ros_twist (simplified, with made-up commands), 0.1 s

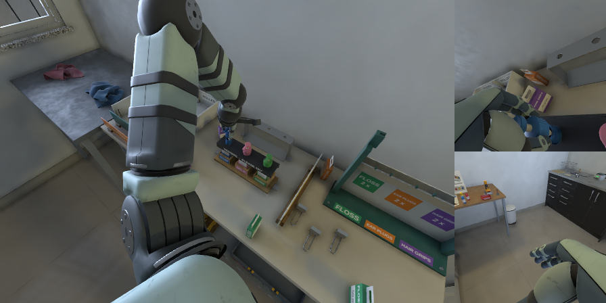R 468 -372 1325, 64 -26 -73, -57 -79 -21, 81, tips 13 -10 103, 18 89 104, 3 90 105, -11 90 102. L 389 519 979, -2 -4 -100, -46 -89 4, 24, tips 13 -21 104, 18 -57 105, 4 -58 105, -10 -52 102. Base. Head 58 50. Camera 94 67 1516, 34 54 -77, 85 -53 0

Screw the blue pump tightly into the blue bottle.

right_twist: {linear: {x: 0.000, y: 0.000, z: 0.000}, angular: {x: 0.00, y: 0.00, z: 0.00}}
right_gripper: {position: 0.081}
right_thumb: {thumb_x: 0.000, thumb_y: 0.000, thumb_z: 0.000}
right_index: {index_x: 0.000, index_y: 0.000, index_z: 0.000}
right_middle: {middle_x: 0.000, middle_y: 0.000, middle_z: 0.000}
right_ring: {ring_x: 0.000, ring_y: 0.000, ring_z: 0.000}
left_twist: {linear: {x: 0.008, y: 0.008, z: -0.018}, angular: {x: 0.04, y: 0.08, z: 0.00}}
left_gripper: {position: 0.009}
left_thumb: {thumb_x: 0.000, thumb_y: 0.000, thumb_z: 0.000}
left_index: {index_x: 0.000, index_y: 0.000, index_z: 0.000}
left_middle: {middle_x: 0.000, middle_y: 0.000, middle_z: 0.000}
left_ring: {ring_x: 0.000, ring_y: 0.000, ring_z: 0.000}
cmd_vel: {linear: {x: 0.000, y: 0.000}, angular: {z: 0.00}}
head: {pan: 0.00, tilt: 0.00}
